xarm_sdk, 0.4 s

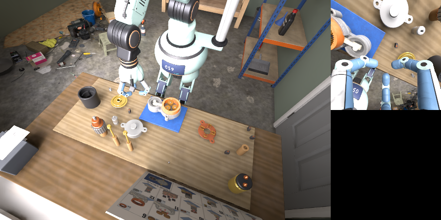R 402 -55 919, 0 1 -100, 1 -100 -1, 32, tips 0 -27 133, 19 11 133, -19 11 133. Base. Camera 782 206 1438, -54 -17 -82, -36 93 4
arm.set_servo_cartesian([401.7, -55.1, 919.3, -179.4, -0.3, 0.5])
arm.set_gripper_position(190)
arm.move_thumb(0.0, -27.5, 133.0)
arm.move_index(19.1, 11.1, 132.8)
arm.move_middle(-19.1, 11.1, 132.8)
base.move(0.0, 0.0, 0.0)

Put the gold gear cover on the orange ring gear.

arm.set_servo_cartesian([404.6, -94.7, 910.5, -179.7, -0.3, 0.5])
arm.set_gripper_position(116)
arm.move_thumb(0.0, -22.5, 131.0)
arm.move_index(14.1, 8.4, 130.2)
arm.move_middle(-14.2, 7.9, 130.3)
